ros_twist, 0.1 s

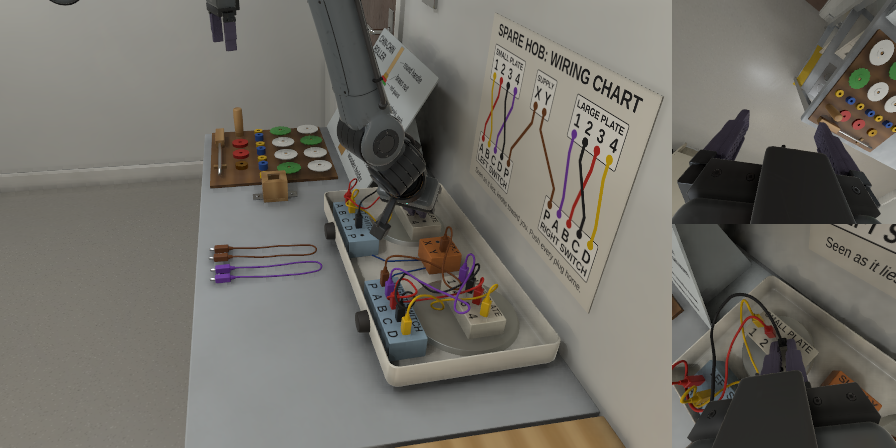R 303 -528 73, 57 39 -72, 56 -83 0, 11. L 214 238 215, 0 0 -100, 0 -100 0, 94. Base. Camera -260 -1206 589, 42 73 -54, 87 -49 1

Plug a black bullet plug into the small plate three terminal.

right_twist: {linear: {x: 0.000, y: 0.000, z: 0.000}, angular: {x: 0.00, y: 0.00, z: 0.00}}
right_gripper: {position: 0.026}
left_twist: {linear: {x: 0.000, y: 0.000, z: 0.000}, angular: {x: 0.00, y: 0.00, z: 0.00}}
left_gripper: {position: 0.094}
cmd_vel: {linear: {x: 0.000, y: 0.000}, angular: {z: 0.00}}
